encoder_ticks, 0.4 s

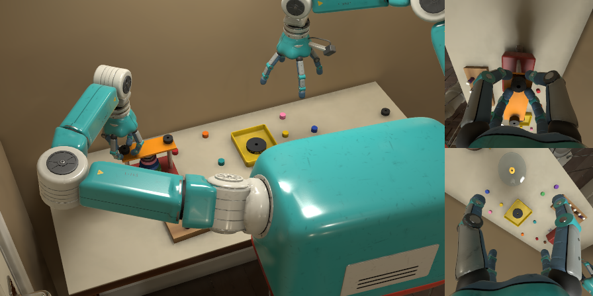R joints 143 25 -118 80 -27 72 146, 419 11 306, 0 0 -100, 0 100 0, 126, tips 0 -73 123, 72 0 123, 0 72 123, -72 0 123. L joints 60 91 -52 108 -81 90 87, 411 442 170, 0 -1 -100, 57 82 0, 33, tips 0 23 123, 23 0 123, 0 -23 123, -23 0 123. Torso joints 407. Base. Camera -665 475 1230, 68 -18 -71, -26 -97 0
3676,2328,703,2956,1736,2863,3707,126,0,-73,123,72,0,123,0,72,123,-72,0,123,2734,3086,1452,3272,1126,3067,3044,33,0,23,123,23,0,123,0,-23,123,-23,0,123,407,0,0,2048

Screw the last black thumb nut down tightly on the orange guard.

3676,2328,703,2956,1736,2863,3707,126,0,-73,123,72,0,123,0,72,123,-72,0,123,2739,3087,1444,3272,1128,3067,3662,27,0,18,123,19,0,123,0,-18,123,-19,0,123,407,0,0,2048
